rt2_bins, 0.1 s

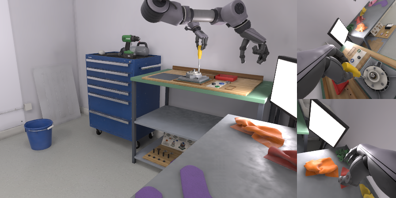R 380 -400 1120, 0 0 -100, 98 -18 0, 53, tips 15 13 124, 24 81 125, 5 81 126, -11 40 66, -27 38 59. L 468 427 1106, 4 1 -100, -44 90 -1, 19, tips 16 -28 124, 22 -63 126, 5 -59 125, -12 -43 56, -28 -40 51. Base. Camera -215 -1330 1243, 15 95 -29, 99 -15 1

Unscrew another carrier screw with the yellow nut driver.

0 128 128 128 128 128 128 114 128 128 128 128 128 128 128 128 128 128 128 128 128 128 128 128 128 127 128 127 84 245 128 128 128 128 128 128 128 128 128 128 128 128 128 128 128 128 128 128
